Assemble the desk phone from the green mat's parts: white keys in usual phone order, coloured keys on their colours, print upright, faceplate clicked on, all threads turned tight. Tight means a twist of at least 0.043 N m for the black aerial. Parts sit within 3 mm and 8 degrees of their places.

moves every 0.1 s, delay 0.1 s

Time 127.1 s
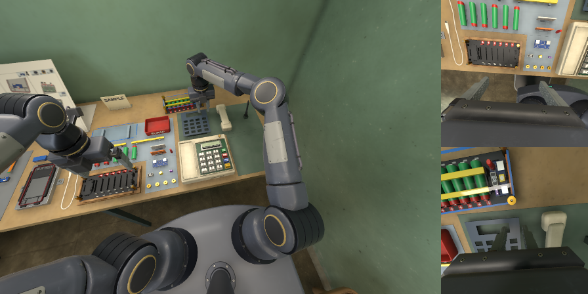C558 R477645398500600500598500521032e532578343 L416610302500600500598500520110e412537225 E488557

hold
hold
hold
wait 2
R501503499
R501506499499500501500
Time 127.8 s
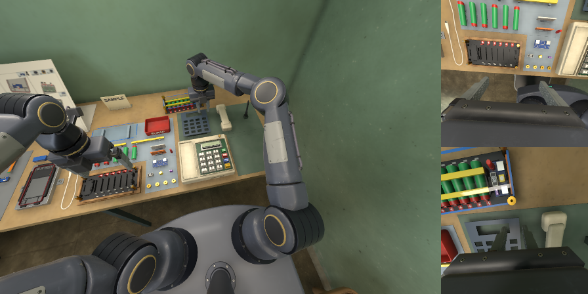C558 R477645398500600501598500521032e533578343 L416610302500600500598500520110e412537225 E488557

R501507499
R500506500
R500504499
R500502499501500500489
hold
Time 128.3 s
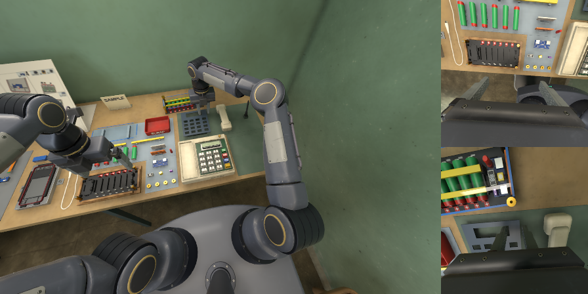C558 R477648398500600500598500521032e533579344 L416610302500600500598500520110e412537225 E488557

R501500499
hold
R501499499
R502494497
R504487492
R510480480
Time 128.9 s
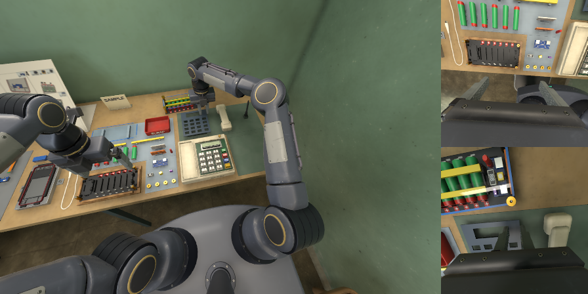C558 R477647397500600500598500521023e534577343 L416610302500600500598500520110e412537225 E488557

R516475467e530472488
R521476456
R523481451
R525489447499500500500
R525495445
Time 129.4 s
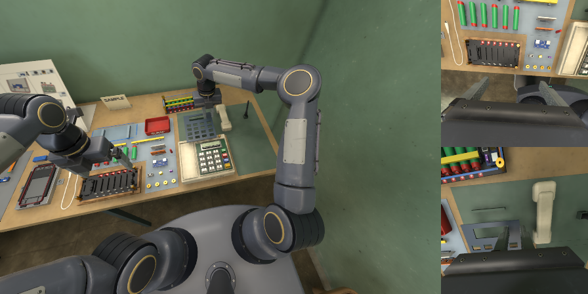C558 R486637378500600501598500521023e552560333 L416610302500600500598500520110e412537225 E488557

R525499448e530478474
R524500449
R520501457
R516502465
R510505478
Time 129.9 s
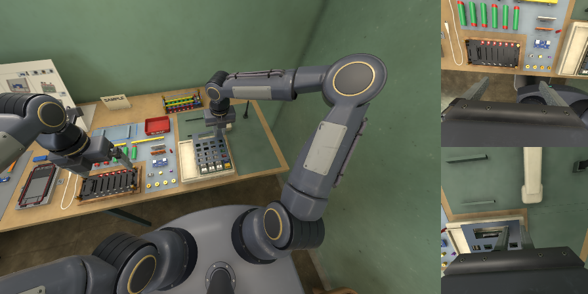C558 R498636353500600501598500521023e564549319 L416610302500600500598500520110e411537226 E488557

R505506489
R501504496
hold
hold
hold
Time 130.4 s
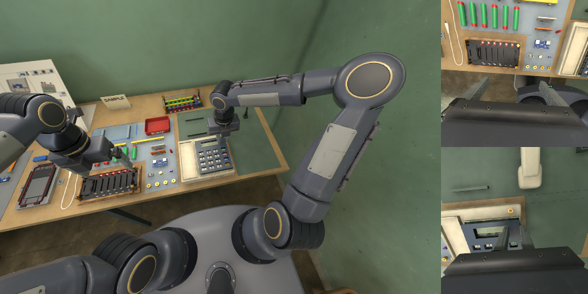C558 R499639349500600500598500521023e565549318 L416610302500600500598500520110e412537225 E488557

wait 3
R501501499
R501502500
R501503500
hold
R501501499
R500501499500500500505
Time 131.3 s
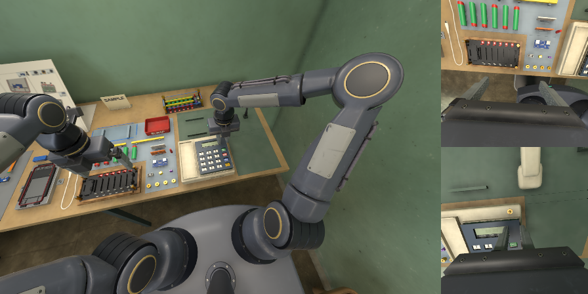C558 R500640349500600500598500521023e565549319 L416610302500600500598500520110e412537225 E488557

hold
hold
hold
R500498499
R496494496
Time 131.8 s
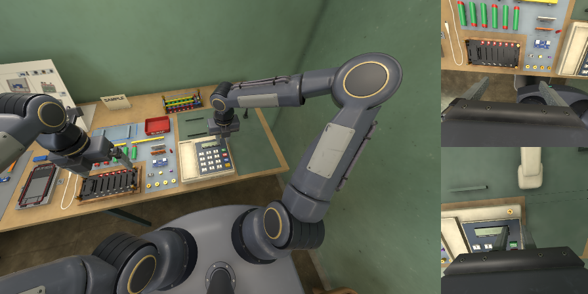C558 R500640349500600500598500521028e565549319 L416610302500600500598500520110e412537225 E488557

R491490492
R481492486500499500500
R474498482500499500540e484502508
R476503483500499500540e485504510
R486504489500500500540
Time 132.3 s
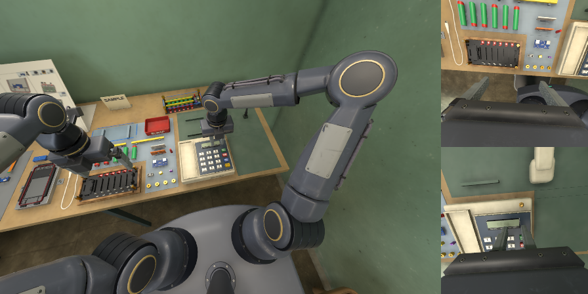C558 R491638343500600500597500522028e559549321 L416610302500600500598500520110e412537225 E488557

R494502495500500500540
R498501498500500500540
R500500499500500500538
hold
hold
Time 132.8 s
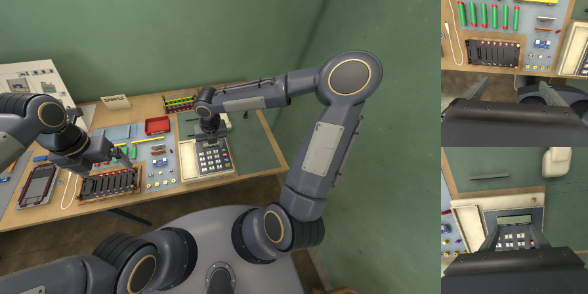C558 R488639341500600500598500522068e557550322 L416610302500600500598500520110e412537225 E488557

hold
hold
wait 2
R501503499
R501507499
R501509499
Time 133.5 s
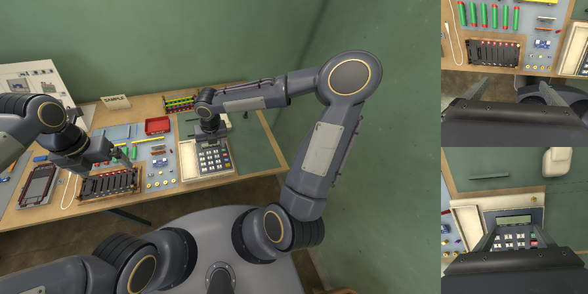C558 R488640341500600500597500522082e557550322 L416610302500600500598500520110e412537225 E488557

R501509500
R501509500
R501512500
R501513500
R501515500
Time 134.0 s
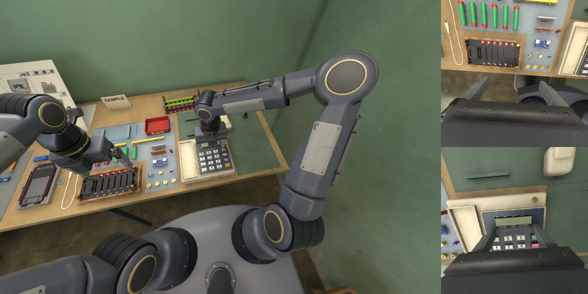C558 R488641342500600500597500522082e557550323 L416610303500600500598500520110e411537226 E488557

hold
hold
R501510500
R501504499
R501497500
R501491501
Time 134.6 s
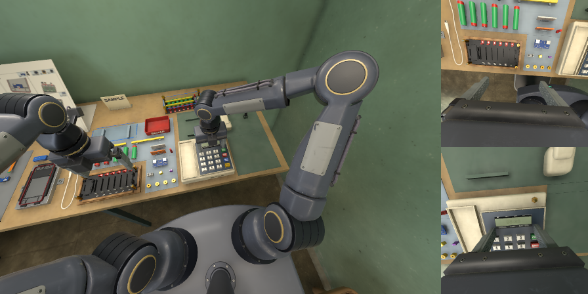C558 R488641341500600500597500522082e557550322 L416610302500600500598500520110e412537226 E488557

R502488505
R504490512
R508493530
R512495546e506513513
R515497555e505518517
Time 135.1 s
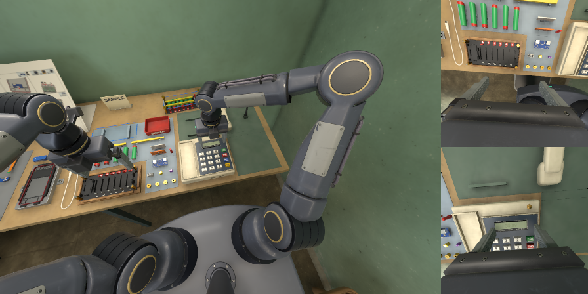C558 R491637351500600500597500522082e559552324 L416610302500600500598500520110e412537226 E488557

R516498559501500501464e502519518
R516499561e498520519
R516501558e495522520
R514502550
R511503541
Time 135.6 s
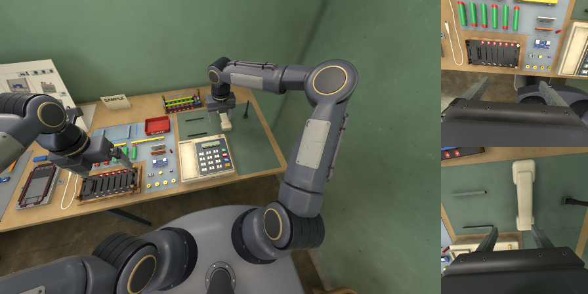C558 R499637381499600500598501522058e558563333 L416610302500600500598500520110e412537225 E488557

R506504526
R503506512
R501504504
hold
R500500499500501500500
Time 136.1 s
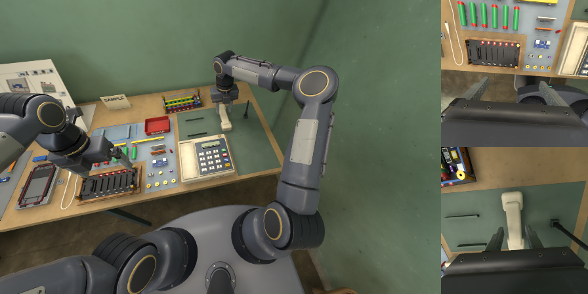C558 R501639391499600500597501522046e556566336 L416610302500600500598500520110e411537225 E488557

hold
hold
hold
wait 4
R500504499
R500509499
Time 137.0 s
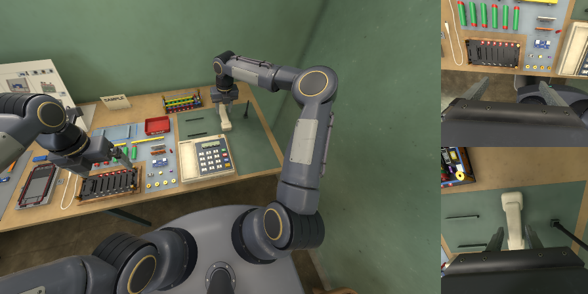C558 R501640391499600500598501521046e556566336 L416610302500600500598500520110e412537225 E488557

R501512499
R501511499
R501509499
R500507499500499499500
R500505499
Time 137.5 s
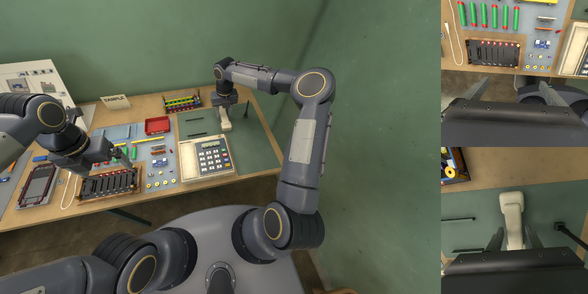C558 R501645391500600500598500522046e556568338 L416610302500600500598500520110e411537225 E488557

R500503500500500500484
hold
hold
R500499499
hold
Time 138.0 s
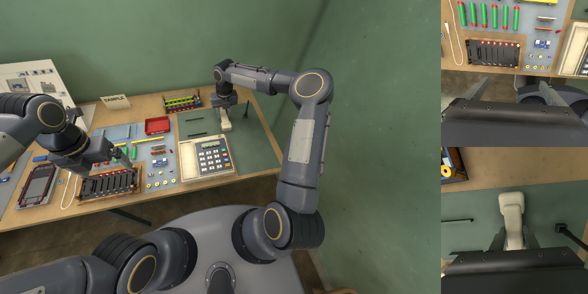C558 R501646391500600500598500522034e556569338 L416610302500600500598500520110e412537225 E488557

hold
R500498499
R499492497
R498482494
R492469485e501486491
R485463474e500481487
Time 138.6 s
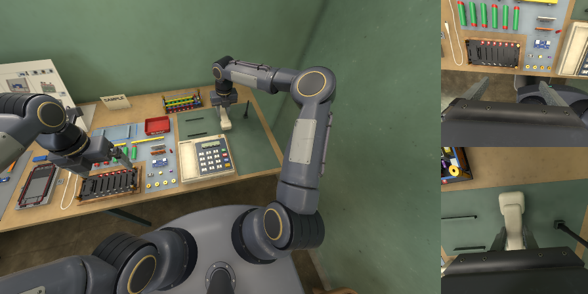C558 R499640388500600500598500522034e556565336 L416610302500600500598500520110e411537225 E488557

R477472460e498479485
R471487450e495481486
R468496445e492484488
R467498443e489486490
R469500445
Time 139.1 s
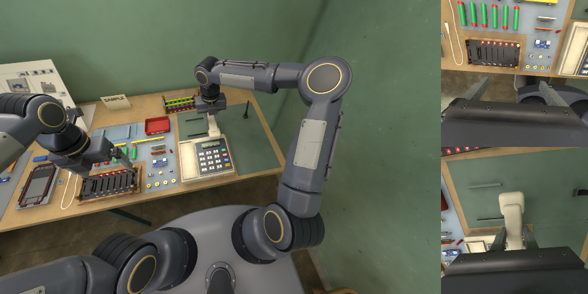C558 R485632363500600500598500522034e553556329 L416610302500600500598500520110e412537225 E488557

R469500445
R469500446
R469500446
R474501455e480496497
R480502464e483499499
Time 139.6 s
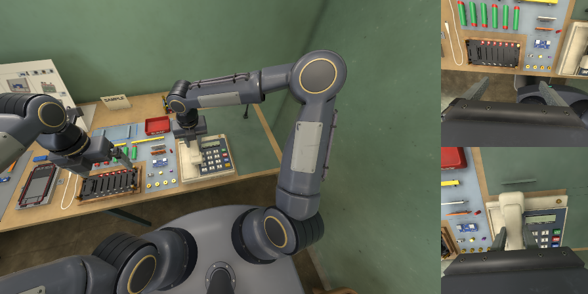C558 R469633336500600500598500522034e542551325 L416610302500600500598500520110e412537226 E488557

R487504477
R493505487
R498504495
hold
hold
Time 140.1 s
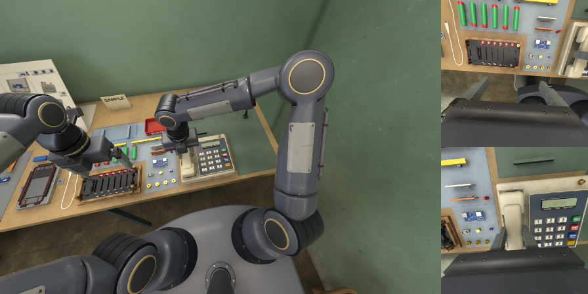C558 R465635330500600500598500522034e538551325 L416610302500600500598500520110e412537225 E488557

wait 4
R501502501
R501505502
R501506501
R501504500
R501503499
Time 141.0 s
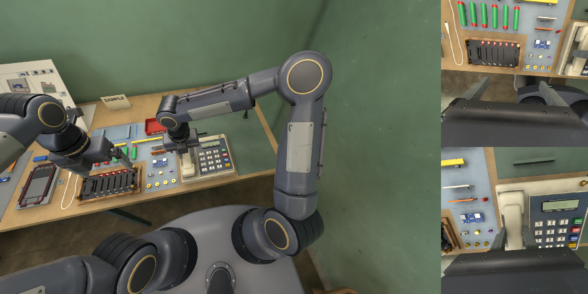C558 R465638330500600500598500522034e538552326 L416610302500600500598500520110e412537225 E488557

R501502499500500500510
R501500499500500500503
hold
hold
hold
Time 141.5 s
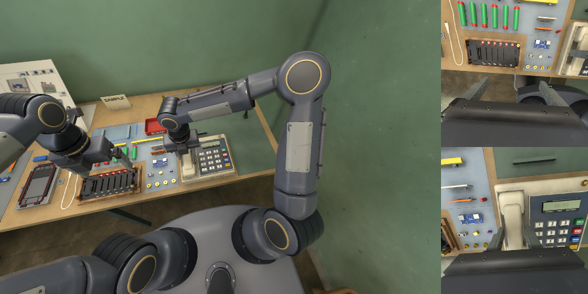C558 R465638330500600500598500522038e538552326 L416610302500600500598500520110e412537225 E488557

hold
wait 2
R501492500501499500500
R501481500501497500500
R502464500500490500500
R505453504500482500488e515493493
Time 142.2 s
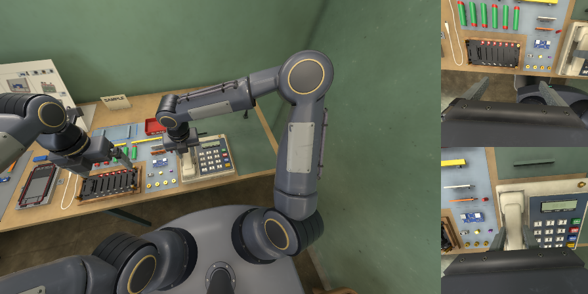C558 R465633330500600501597500525037e540550324 L416610302500600500598500520110e412537225 E488557

R519460518500474500500e525498498
R534474533500469500500e533503501
R544488543500467500500e537507503
R547496545500466500500e536511504
R547499545500466500500e533513505
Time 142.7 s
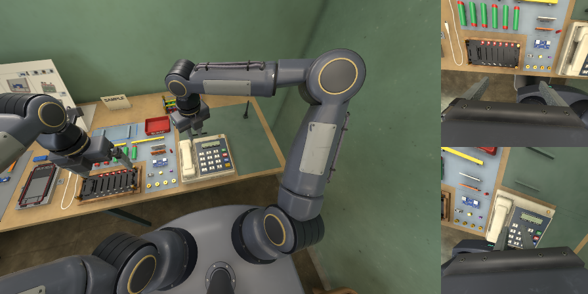C558 R479618345499600500572500569025e556551324 L416610302500600500598500520110e412537225 E488557

R546500546500465500500
R546500546500465500500
R546500545501465500500
R545500544501466500500
R546500545501467499500e518520509
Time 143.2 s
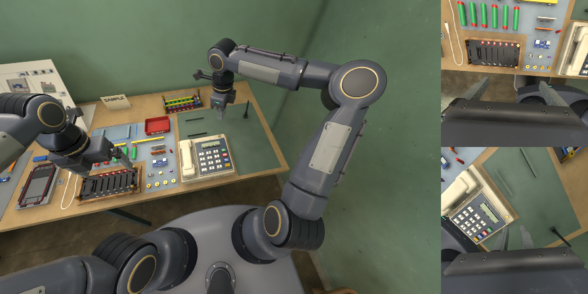C558 R503618369499600500518501598025e570559326 L416610302500600500598500520110e412537225 E488557

R544501544501471499500
R543502543500474500500
R537501536500480500500
R530502528501485500500
R518504517501491499500
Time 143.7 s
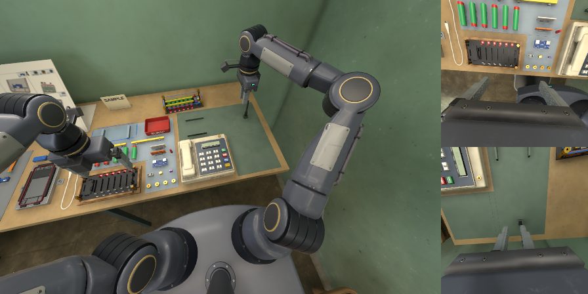C558 R525619391499600499473501596025e575568331 L416610302500600500598500520110e411537225 E488557

R509506509501495499500
R502503503
hold
R500499499
hold
hold
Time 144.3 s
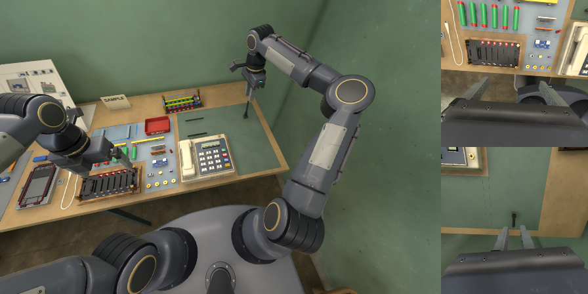C558 R528621395500600500467500594025e575569332 L416610302500600500598500520110e411537225 E488557

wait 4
R500515498e505508503
R500531497e509513504
R500540497e509516505
R499536498
R499532499
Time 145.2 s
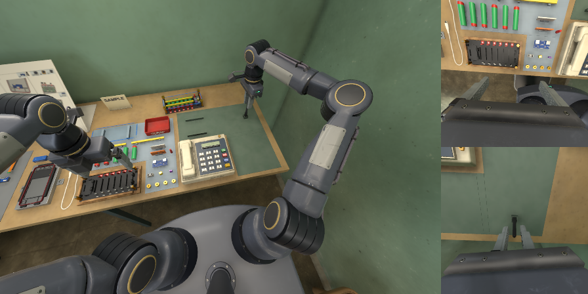C558 R528636394500600500467500594025e578575333 L416610302500600500598500520110e411537225 E488557

R500526499
R501517499
R500510499500500501483
R500504499
R500501499
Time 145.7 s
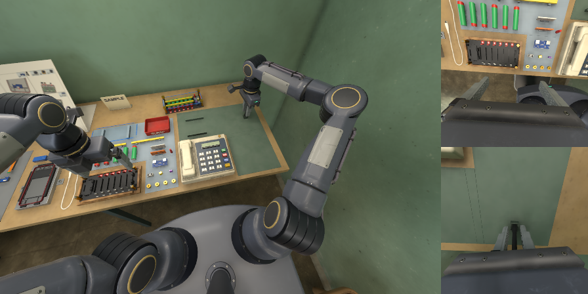C558 R528644394499600500467500594025e579578334 L416610302500600500598500520110e411537225 E488557

hold
hold
hold
R500498499
R500491499
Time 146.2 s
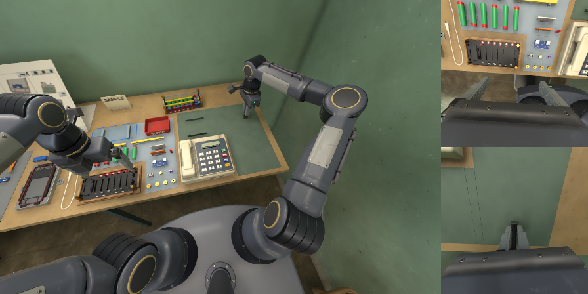C558 R528644394499600499467500594012e579578334 L416610302500600500598500520110e411537225 E488557

R498482497501498500500
R489473487501485500500
R479469476500469500500e497489495
R472471469500456499500e497492497
R470478466500448500500e496495500
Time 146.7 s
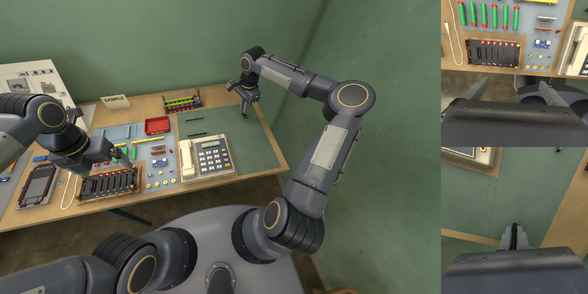C558 R521632386499600500433500574012e578573332 L416610302500600500598500520110e411537225 E488557

R468487464499445500500e496499502
R467494463499444500500e494503505
R467499463500445500500e492506507
R468500463500449500500e490507508
R471501467500459500500e489506509
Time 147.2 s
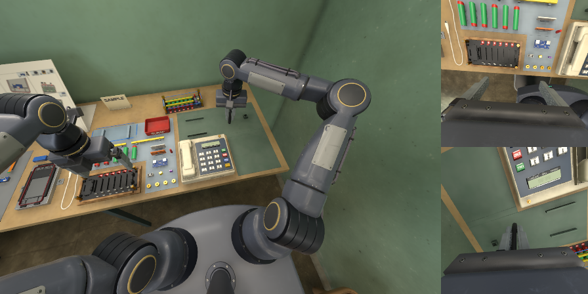C558 R504628367500600500401500484012e574574335 L416610302500600500598500520110e411537225 E488557

R476502473499470501500e489505508
R485505482499482501500e493505506
R492506489500490500500
R497504495
hold
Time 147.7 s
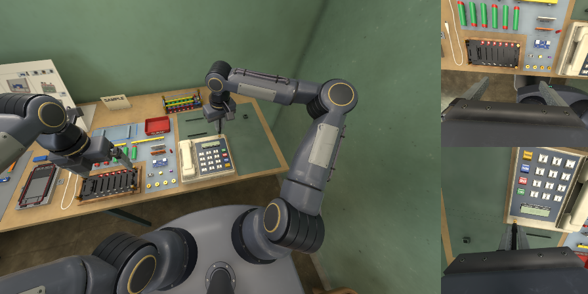C558 R496631358501600500411500454012e571576337 L416610302500600500598500520110e412537225 E488557

hold
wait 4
R501501499
R501503499
R501504499
R500504499
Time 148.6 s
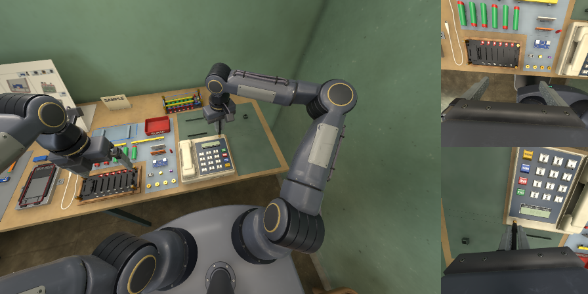C558 R496632358500600499411500454012e571576337 L416610302500600500598500520110e412537225 E488557

R500504499
R500504499
R501503499
R501503499
R501503499
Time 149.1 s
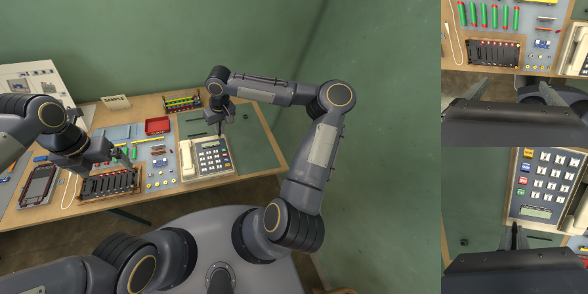C558 R496634358500600499411500454012e571577338 L416610302500600500598500520110e412537225 E488557

hold
hold
R500500499500523500500
R500500499500547500500e499489495
R500500499500558500500
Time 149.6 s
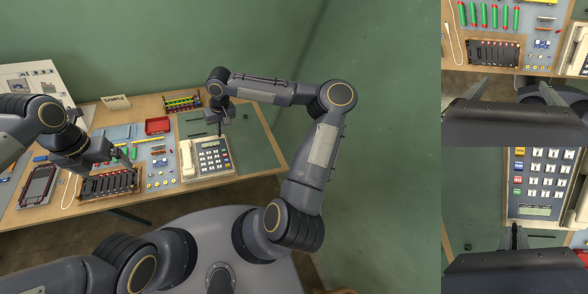C558 R496635358500600499401500484012e571574337 L416610302500600500598500520110e412537225 E488557

R500500499500559500500
R501500499500558500500e497485492
R501500499500557500500
R501500499500558500500
R501500499500559500500e495485491
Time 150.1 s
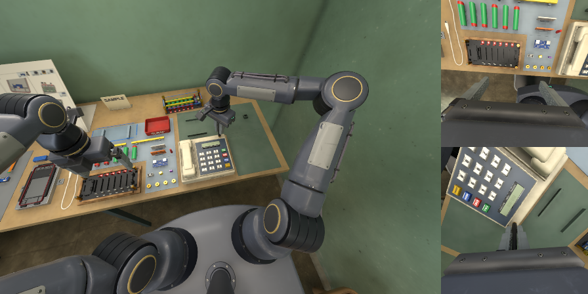C558 R496635358499600500438500578012e569566332 L416610302500600500598500520110e412537225 E488557

R501500499500559500500
R501500499500558500500
R501500499500559500500e493486492
R501500499500557499500
R501500499500557499500
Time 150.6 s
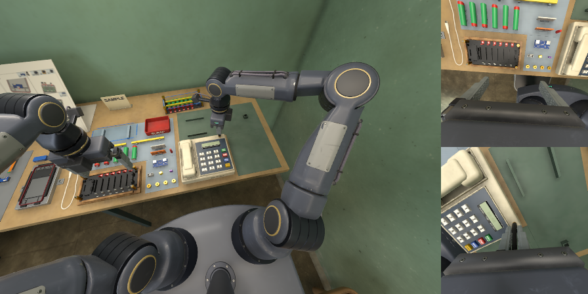C558 R496635358499600500537500593012e566558327 L416610302500600500598500520110e412537225 E488557

R501500499500559500500e491488491
R501500499500558500500
R501500499500558500500
R501500499500559500500
R501500499500558500500e491491493
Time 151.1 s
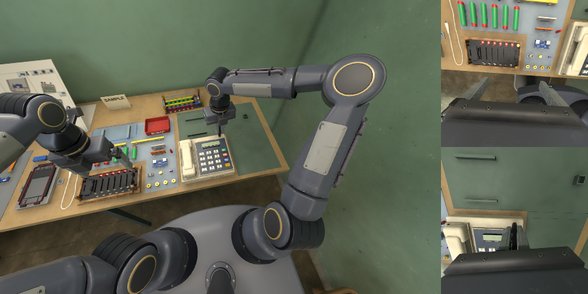C558 R496634358500600501599500513012e561551322 L416610302500600500598500520110e412537225 E488557

R501500499500558500500
R501500499500558500500
R501500499500559500500
R501500499500558500500e491493495
R501500499500557500500
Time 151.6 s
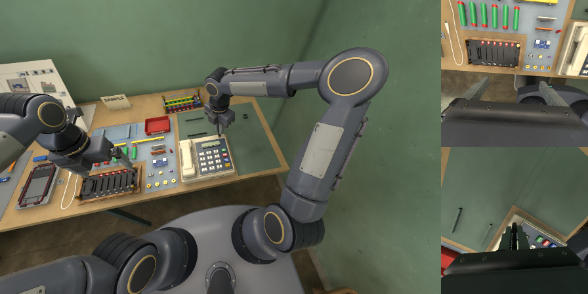C558 R496635358501600500560500420012e556546318 L416610302500600500598500520110e412537225 E488557

R501500499500556500500
R501500499500544500500
R501499499500530500510
R501499499500516500506
hold
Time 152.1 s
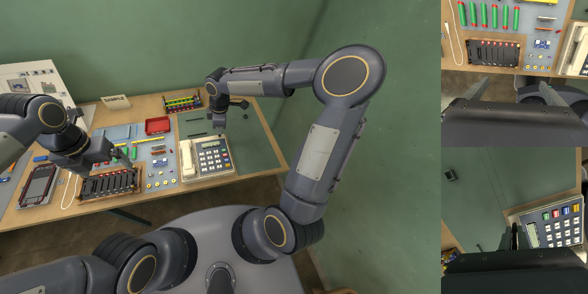C558 R496635358501600500495500400012e553543315 L416610302500600500598500520110e412537225 E488557

hold
hold
hold
R500500500500496500500
R500500499500477500500e505506506
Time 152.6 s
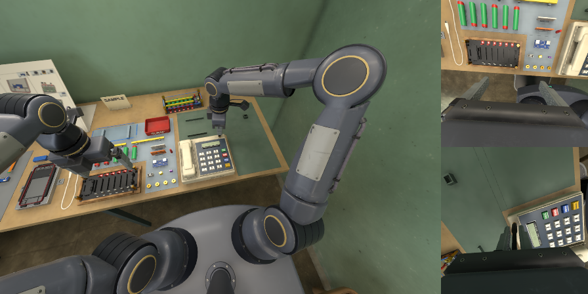C558 R496635358501600500497500400018e553544315 L416610302500600500598500520110e412537225 E488557

R500500499500455500500
R501499499500444500500
R500499500500443500500
R500500499500441500500e510510509
R501500499500442500500
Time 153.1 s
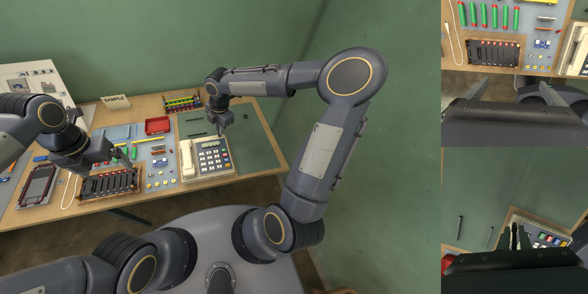C558 R496634358501600500578500438018e557547319 L416610302500600500598500520110e412537225 E488557

R501499499500441500500
R500499500500442500500e510510510
R500500500500441500500
R500500500500442500500
R501500499500442500500e509513509
